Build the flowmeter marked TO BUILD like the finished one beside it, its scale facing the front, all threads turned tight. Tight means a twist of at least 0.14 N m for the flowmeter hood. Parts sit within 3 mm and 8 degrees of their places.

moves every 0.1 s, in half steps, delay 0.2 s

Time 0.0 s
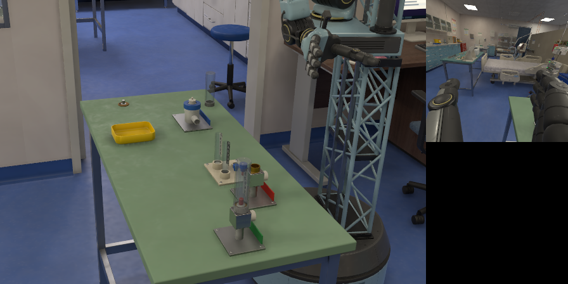C525 R594614631534507406406496466152t500408676i530590678m500590678r470590678e550498718

hold
Ri500503499r500503499
Ri500513494r500513494
Ri500520490r500520490
Ri500528482r500528482
Ri500522485r500522485
Ri500515489r500515489
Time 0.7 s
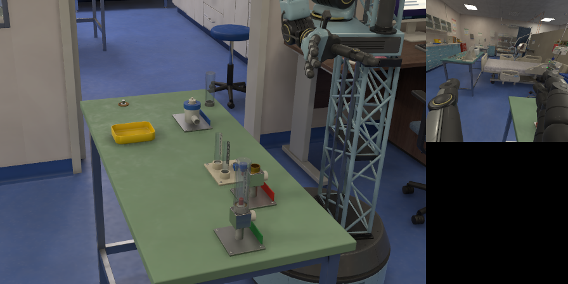C525 R594614631534507406406496466152t500408676i530609669m500590678r470609669e550498718

Ri500507494r500507494
hold
hold
R489506500503504499500t500504500m500497500
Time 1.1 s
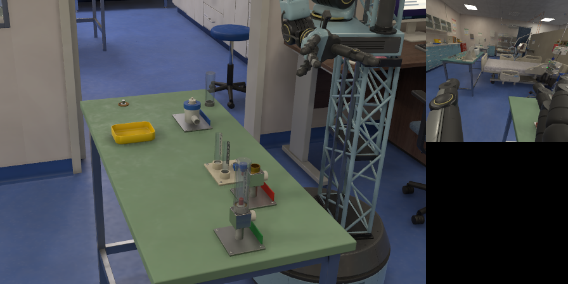C525 R594614631534507406406496466152t500407676i530621660m500590678r470621660e550498718

R471514501507508499500t500507500m500493500
R456522501511514500500t500510500m500490500
R448526500513516499500t500511500m500490500
R448528500513518499500t500510499m500490499
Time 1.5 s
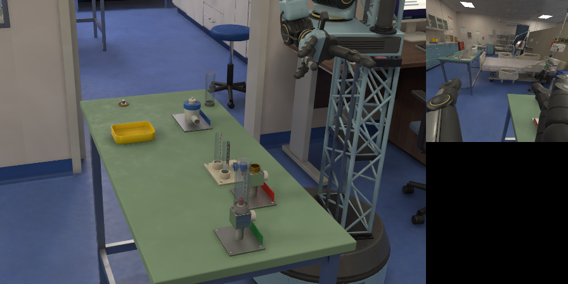C525 R589617631529511405404497471146t500414676i530620661m500583679r470620661e550498719

R445528501513518499500t500508499m500490499
R445528501513518499500t500506499m500489499
R446528499514518497500t500506500m500489500e507494503
R446528499516518498500t500507500m500489500e511492500
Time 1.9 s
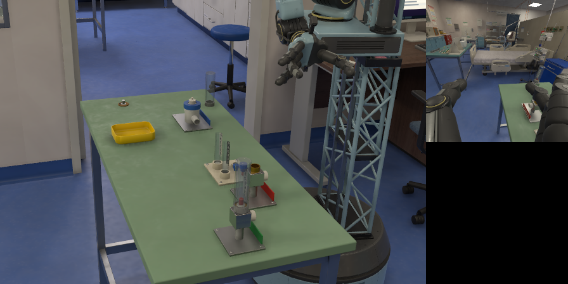C525 R577624631516520403401501484120t500425676i530620661m500568678r470620661e549498721

R449528498515518500500t500508500m500489500e508492501
R448528500515518500500t500508500m500489500e504496502
R446530499513518499500t500509500m500489500e504498500
R446526499513518499500t500509500m500494500e506496501
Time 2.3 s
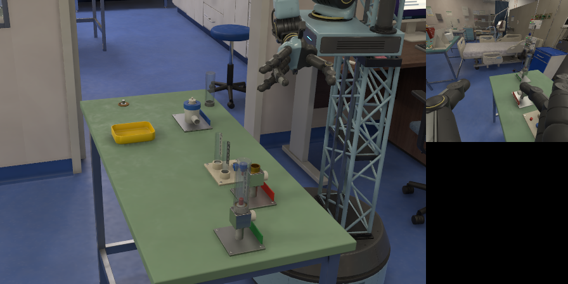C525 R567629631506529405400503495101t500432676i530620661m500557678r470620661e549497721

R446528499515518500500t500509500m500495500e507496499
R445528501515518500500t500509500m500496500e507496499
R446528499516518498500t500509500e506498496
R447528497514518497500t500503500m500499500e507500494
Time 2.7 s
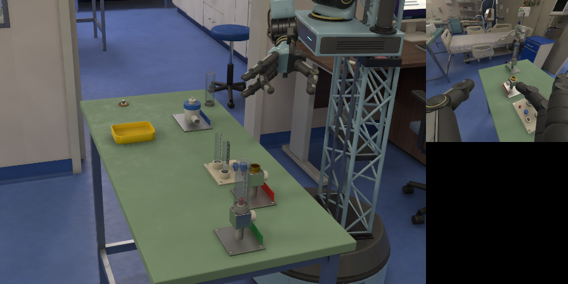C525 R555635630495538408400504507084t500442676i530620661m500549678r470620661e550497721

R447528497513518499500t500505500i500503497m500487499r500503497
R446528499515518500500t500501500i500505496m500499500r500505496
R446526499515518500500t500504500
R447526497515518500500t500504500m500506501
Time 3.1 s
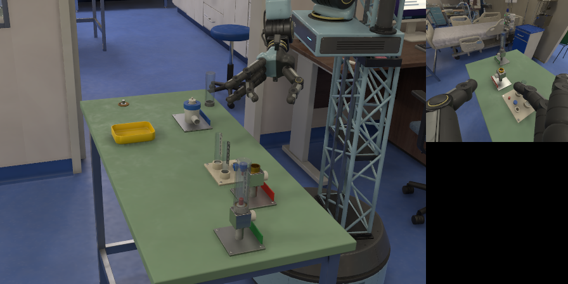C525 R544642630484547413402504520071t500447676i530620661m500542677r470620661e550497719

R447528497513518499500i500504496r500504496
R445528496513518499500t500502500
R444528498515518500500
R447528497515518500500i500504496r500504496e515506476
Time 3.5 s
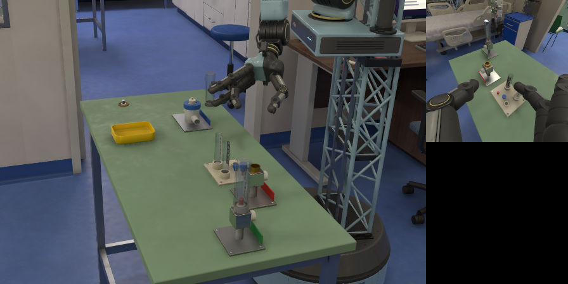C525 R532648629474555421405502532074t500450676i530622659m500547678r470622659e551499717

R449528498516518498500e515508474
R447528497514518497500e514510473
R444528498513518499500
R449526498513516499500
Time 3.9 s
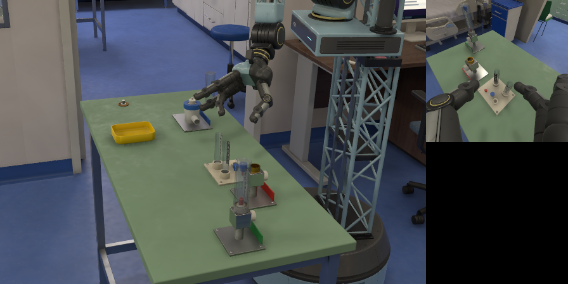C525 R521654629466564431410499543074t500450676i530622659m500547678r470622659e552501712

R454522496513514501500
R468514497509510499500
hold
R497500503502502501500i500504496
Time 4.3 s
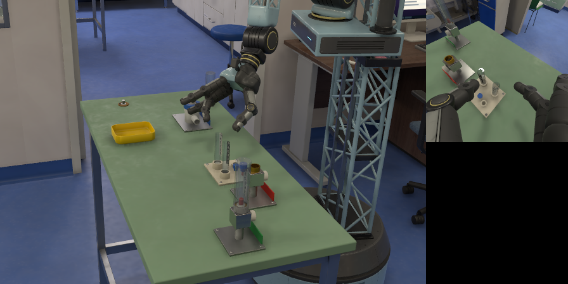C525 R512659628461569439414496551074t500450676i530622659m500547678r470622659e554503708

R501500503
Ri500503497r500503497
R502510496t500504500m500496500
R502524490t500507500m500493500
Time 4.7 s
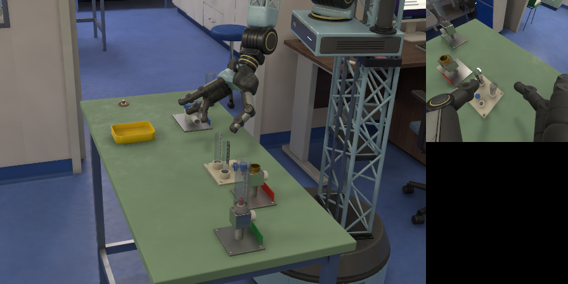C525 R511659628460569440415496552074t500450676i530622660m500547678r470622660e555503707

R503528488t500510500i500503497m500489500r500503497
R501522492t500512500m500488500
R501514498t500512500m500488500
R502514501t500502499m500497499
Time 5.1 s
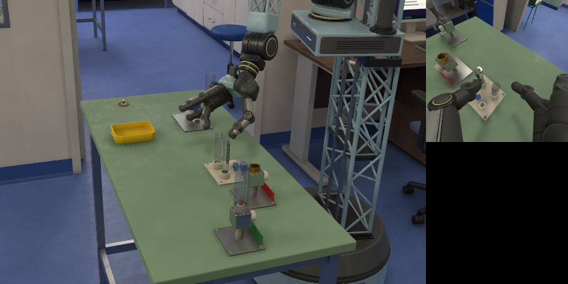C525 R512664626460570440415496552056t500458676i530621660m500538678r470621660e553507704

R501516498t500506499i500502498m500491498r500502498
R500516500t500502500i500504496m500498500r500504496
R500514500t500505500m500497500
R499512502t500501500
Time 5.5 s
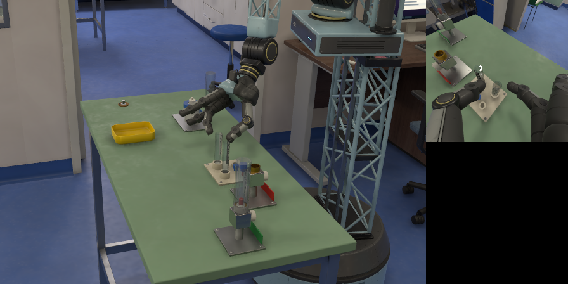C525 R512667626460570440415496552040t500465676i530620661m500529677r470620661e552510702

R500512500t500505499i500503497m500492498r500503497
R499512502t500501500i500505496m500499500r500505496
R502510501t500504500m500497500
Rt500504500m500499501
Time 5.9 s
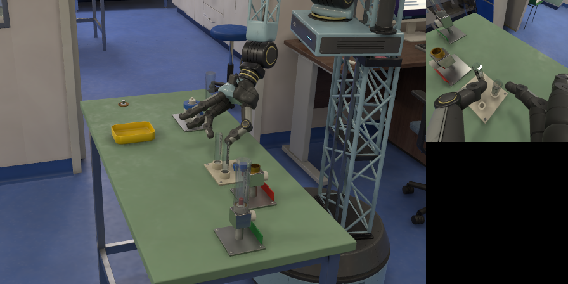C525 R512670626460569440415496552033t500468675i530619662m500525677r470619662e550512701

hold
Ri500502498m500496499r500502498
Rt500499500i500502498m500501500r500502498
Rt500502501m500498501
R499500502t500506501m500497501
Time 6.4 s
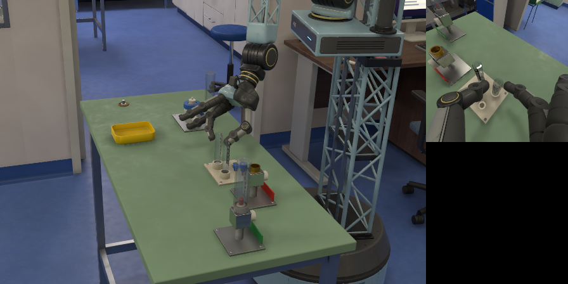C525 R512671626460569440415496552029t500472675i530622659m500524677r470622659e550512700

Rt500509500
Rt500505500m500495500
R500500500m500498500
Rt500504499i500501499m500492498r500501499
Rt500510496i500498502m500484494r500498502
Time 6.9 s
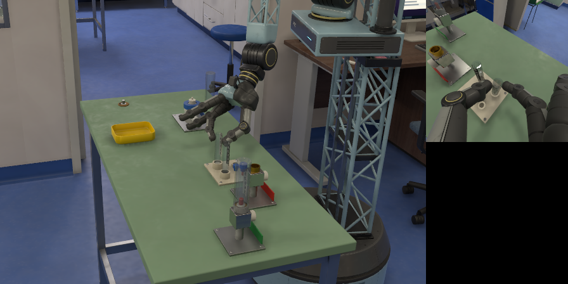C525 R512671626460569440415496552018t500478676i530622659m500520678r470622659e550512700

Rt500516494i500494505m500477490r500494505
R500488500t500515494i500492506m500479491r500492506e513490501
R500468500i500492506r500492506
R504452500i500494504m500480492r500494504
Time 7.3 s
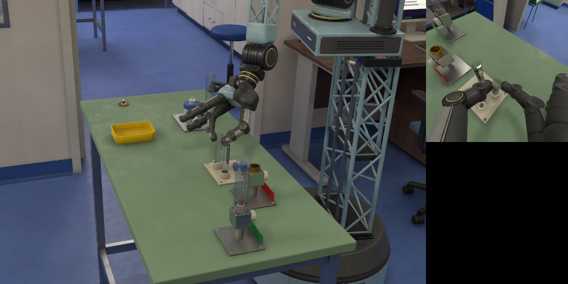C525 R512670626460569440415496552014t500480675i530616665m500517677r470616665e551512700

R509444499t500513495i500498501m500481492r500498501
R525438493
R547428485i500502498r500502498
R566420478m500482492
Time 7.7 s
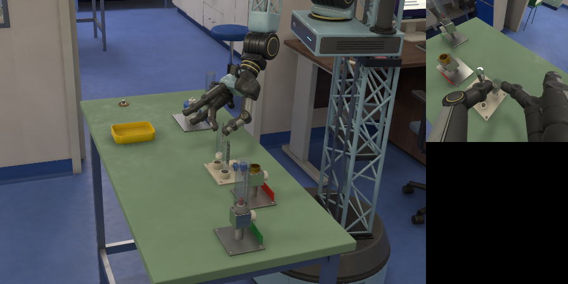C525 R515657625460569440415496552014t500480675i530604673m500517677r470604673e557503705

R573418472500498500500
R564432451
R551452426e573484481
R533478403500498500500e558510455
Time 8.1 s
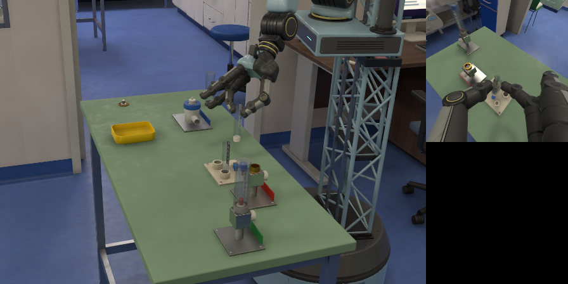C525 R528644620460569440414496551014t500480675i530602674m500517677r470602674e573492709

R516502391e538532440
R501516390e524546432
R498520388
R500516402499498502500
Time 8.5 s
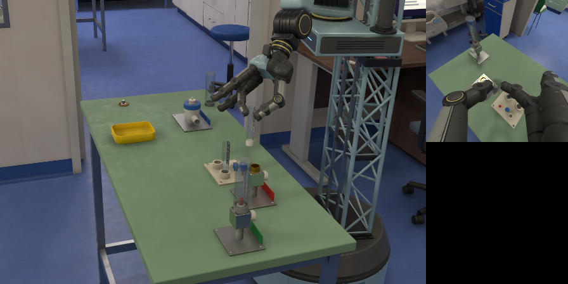C525 R531643596461570440414496551014t500480675i530602674m500517677r470602674e582497698

R501512426
R498506458
R498502484
hold
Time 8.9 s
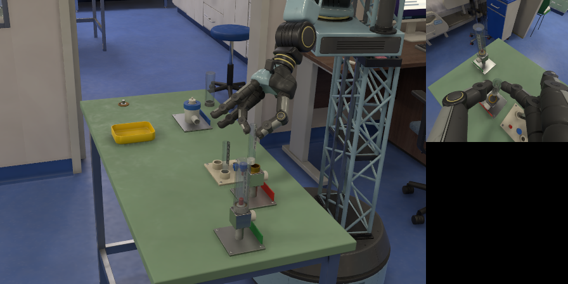C525 R532645582461570439413495550014t500480675i530602674m500517677r470602674e586505689

R499500502
hold
R503500508
R510502517
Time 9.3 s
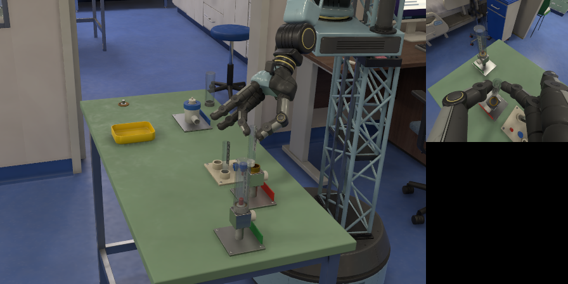C525 R532646582461569439413495550014t500480675i530602674m500517677r470602674e586506688

R515504526
R517506527
R512504518
R505506509
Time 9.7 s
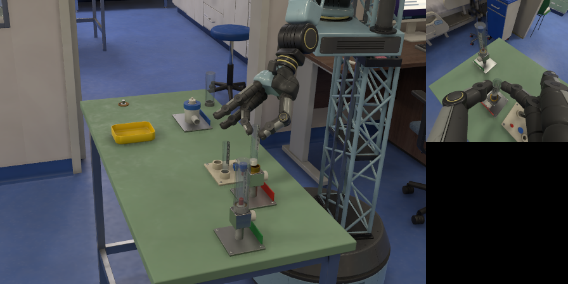C525 R535647587461569439413495550014t500480675i530602674m500517677r470602674e585504690

R501508503
R500510500
R500508500
R500508500
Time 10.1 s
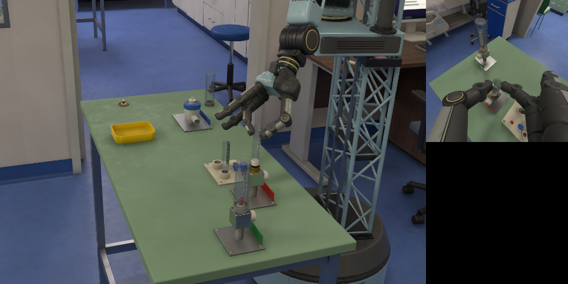C525 R535648587461569439413495550014t500480675i530602674m500517677r470602674e585504690

R500508500
hold
hold
hold
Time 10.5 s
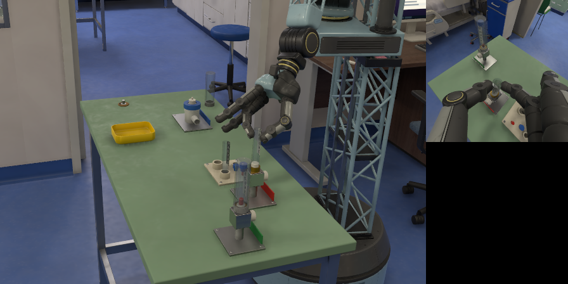C525 R535650587461569439413495550014t500480675i530602674m500517677r470602674e584505689

hold
Rt500512495i500506497m500483493r500506497
R499504502t500506498i500503498m500491497r500503498
R499508502t500499500i500499500m500499500r500499500
R499508502i500496502m500501500r500496502
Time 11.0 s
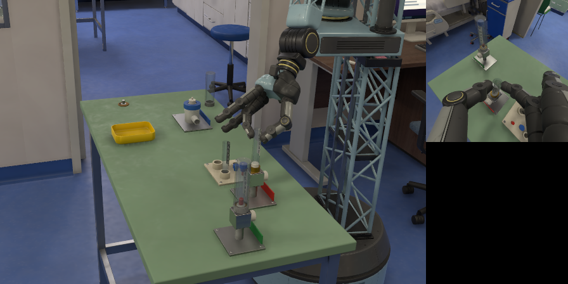C525 R535650587461569439413495550014t500480675i530605672m500517677r470605672e584506689

R500506500t500499500i500499501r500499501
Rt500499500m500501500
Rt500498500i500503499m500502500r500503499
Rt500496500i500503498m500504500r500503498
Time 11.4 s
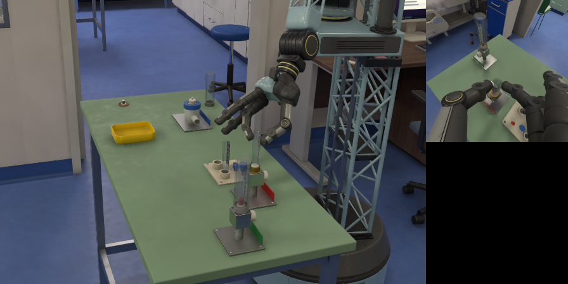C525 R535651587461569439413495550018t500478676i530604673m500519678r470604673e583506688

hold
Ri500509494r500509494
R503498503i500515489r500515489
R511490520t500497500i500513491m500504500r500513491
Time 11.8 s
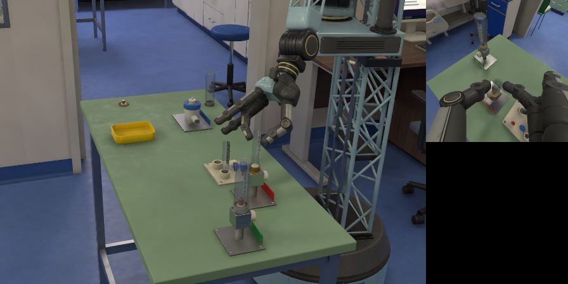C525 R535651587461569439413495550025t500475676i530605672m500523678r470605672e583506688

R519482536500502500500t500501500i500515488m500499500r500515488
R523486549501510498500t500502500m500496499r500511491
R520498550501520498500t500507498i500505496m500488497r500505496
R510518537501528498500t500502500i500503497m500499500r500503497e570504480
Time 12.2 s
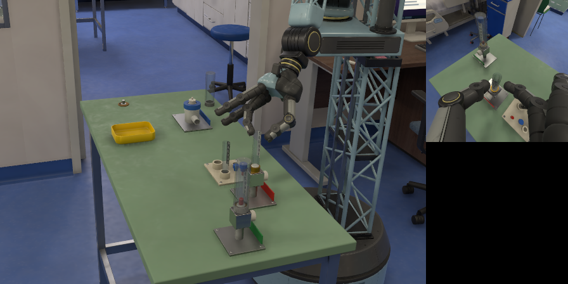C525 R538649593460569440415496552025t500474676i530622660m500523678r470622660e586502691

R500530526501534498500t500504499i500500499m500495499r500500499
R494538519501538498500t500499501i500502498m500504502r500502498
R492538518501538498500m500503501
R493536517501538498500
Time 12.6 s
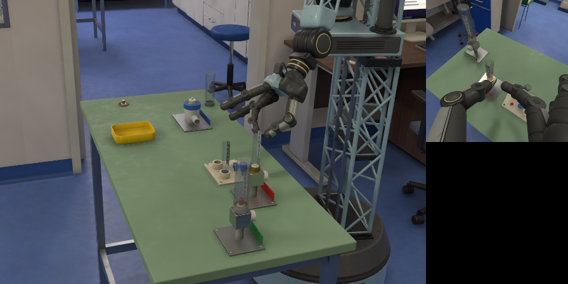C525 R538654600449571451428497570016t500478675i530623658m500518677r470623658e599505686

R493536517501538498500
R494538515501538498500e551546463
R493538517503538499500e515540469
R490538518503538499500e489536474
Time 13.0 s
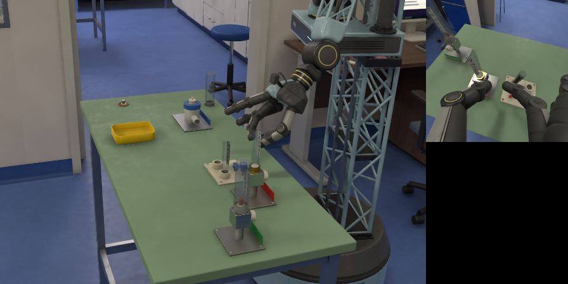C525 R536663604439572468452499588021t500477676i530625657m500521678r470625657e611513678

R490540519501538498500e480534474
R490540518502538496500e476536475
R490538518502536496500e471536477
R490536519502536496500
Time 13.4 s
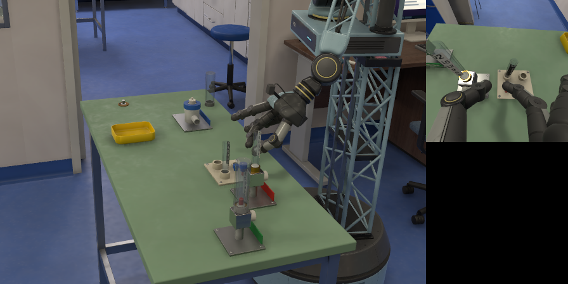C525 R535670608434573484474498597021t500477676i530625657m500521678r470625657e608521673

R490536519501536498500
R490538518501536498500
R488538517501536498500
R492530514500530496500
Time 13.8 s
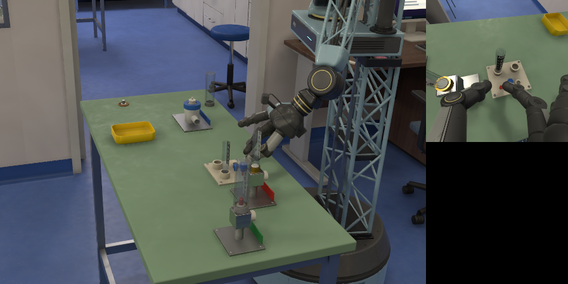C525 R532678612433575504503497600021t500477676i530625657m500521678r470625657e602528668

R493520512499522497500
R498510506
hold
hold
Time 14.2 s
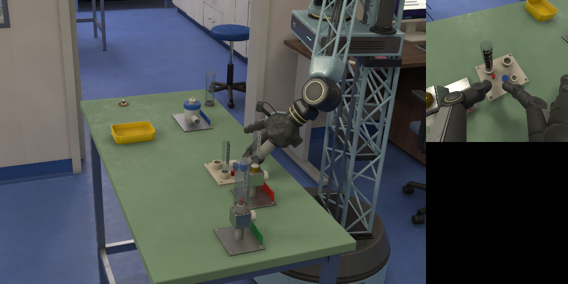C525 R531682614435575512516498599021t500477676i530625657m500521678r470625657e597534666

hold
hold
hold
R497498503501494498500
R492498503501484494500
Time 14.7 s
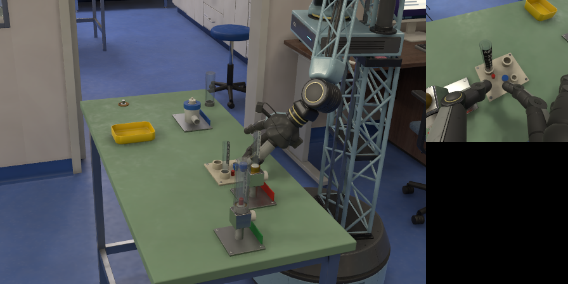C525 R531682614435575512516498599021t500477676i530625657m500521678r470625657e597534666

R488498502501474492500e495476513
R486498503500468489500e493472517
R487498501500466489500
R484498502500466489500
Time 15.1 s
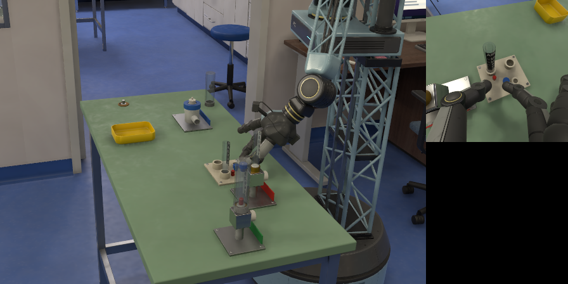C525 R529682614438579502499496600021t500477676i530625657m500521678r470625657e596530668

R484498502500466489500
R485498505501466487500
R484496502501464487500
R484498502500464489500
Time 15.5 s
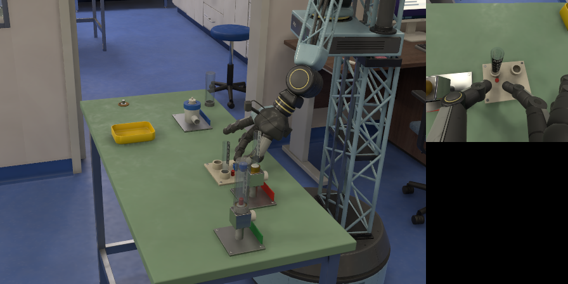C525 R526682614446583489475497597021t500477676i530625657m500521678r470625657e592524672

R484498502500466489500
R484498502500468489500e479486513
R486498503500472489500e468488515
R490500502499480491500e465492516
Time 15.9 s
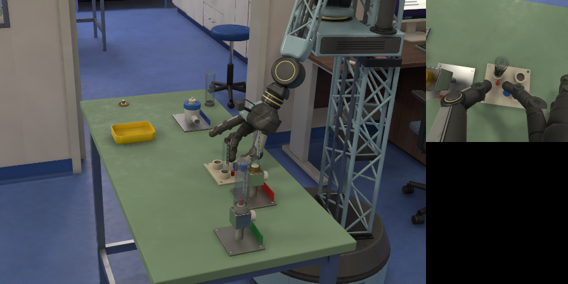C525 R523682614458587476449500586021t500477676i530625657m500521678r470625657e588521675

R496500500500490496500
hold
hold
hold
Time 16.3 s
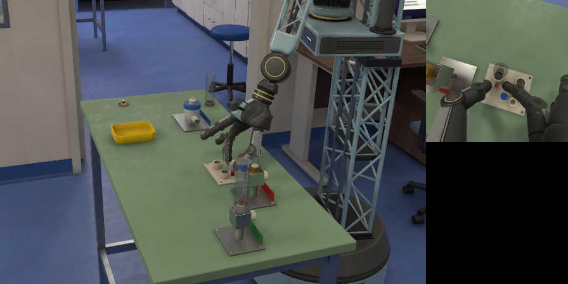C525 R522682614462589473444501583021t500477676i530625657m500521678r470625657e583520677

R499510502
R499522502
R499528502
R500526500
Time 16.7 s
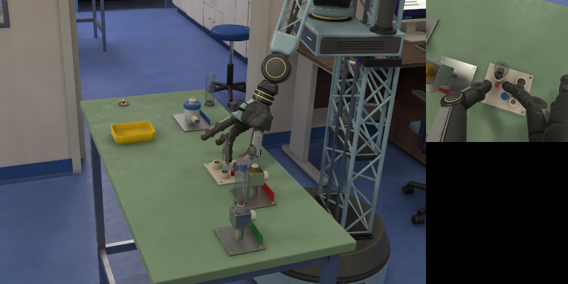C525 R522685614462588473444501583021t500477676i530625657m500521678r470625657e581521677

R500520500
R500516500
R499512502
R500508500
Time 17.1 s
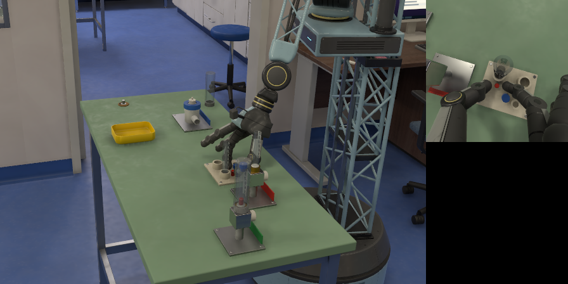C525 R522689614462588473444501583021t500477676i530625657m500521678r470625657e576524676

hold
hold
Rt500501500m500499500
R499500502t500504500m500495500
hold
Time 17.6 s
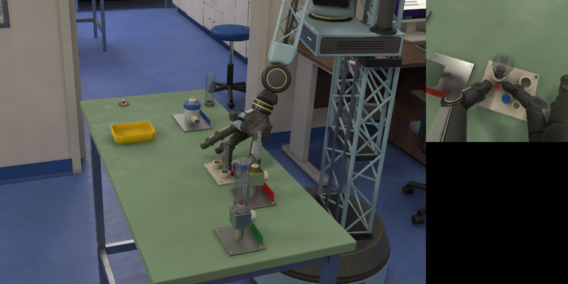C525 R522689614462588473444501583020t500477675i530625657m500521678r470625657e575525677

Rt500504500m500495500
Rt500504500m500495500
Rt500504500m500496500
Rt500501500m500499500
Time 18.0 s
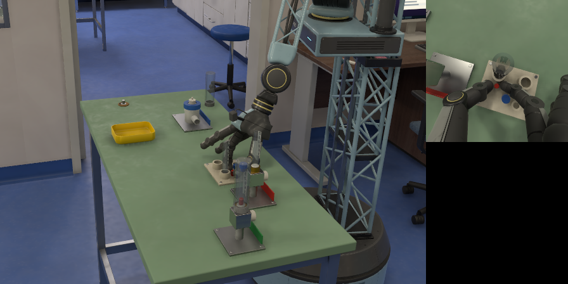C525 R522689614462588473444501583010t500482676i530625657m500515678r470625657e575525677

Rt500502499i500497503m500496498r500497503
Ri500493506r500493506
R500498500t500503499i500493506m500495498r500493506
R502484501500498500500m500496499
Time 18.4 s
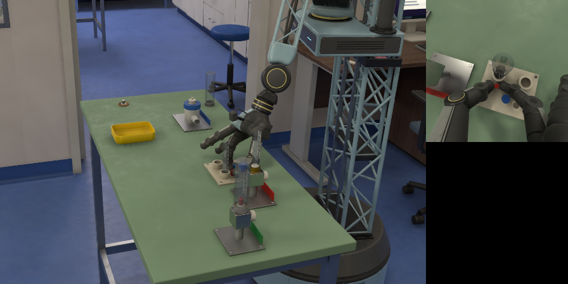C525 R522689614462588473444501583008t500482675i530621660m500513677r470621660e575525677

R504468502i500495504r500495504
R512452503500494500500i500495503
R525444502500486500500i500496503r500496503
R537432505500478500500i500497502
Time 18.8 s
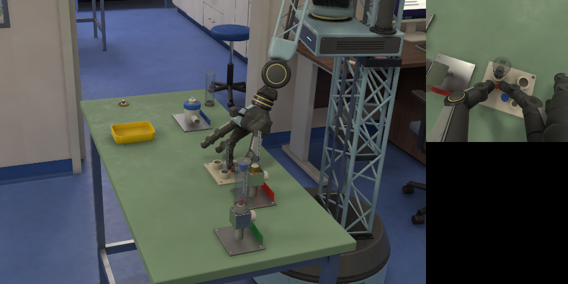C525 R524682614463588471441501581008t500483675i530614665m500513678r470615665e578520678

R547420507500472500500i500497502
R551410498500470500500
R549410488500470500500r500498501
R536420476500472500500e588456518
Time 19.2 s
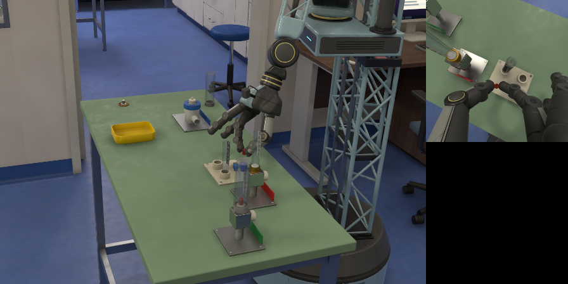C525 R533666614469588464426501568008t500483675i530611667m500513678r470614666e582507688

R525430472500476500500t500503499i500498501r500498501e586472508
R520432463500478500500r500497502e576480504
R517426455502476501500r500498501e567484507
R514426452502478501500t500502499i500501500e551488507
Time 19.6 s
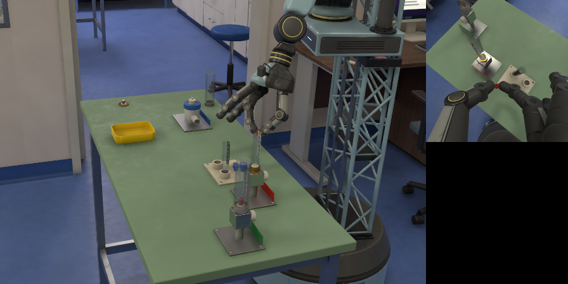C525 R539653609475588460417501555008t500483675i530609668m500513678r470611667e598499692

R510440461500482500500e534492508
R507460473500488500500e517494505
R501480487e506498502
hold
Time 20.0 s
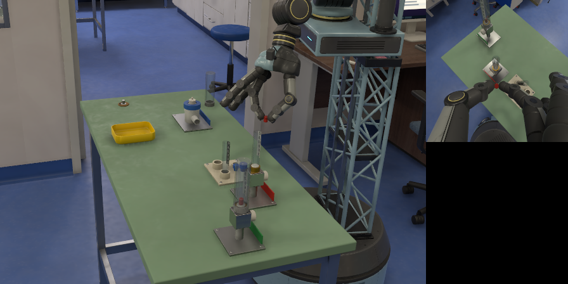C525 R541640600480588458410501543008t500483675i530611668m500513678r470609668e606497693

hold
R500500500
R500500496
R494500484
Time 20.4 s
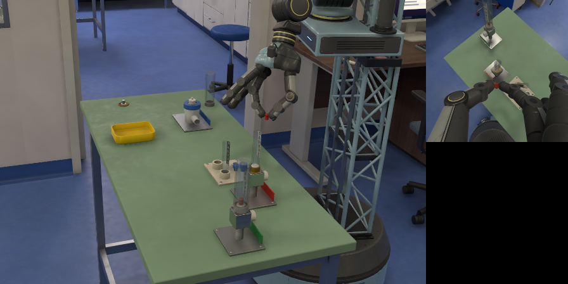C525 R541640600480588457410501543008t500483675i530611668m500513678r470610668e606497693

R485502474
R483502469
R484502467
R484500467
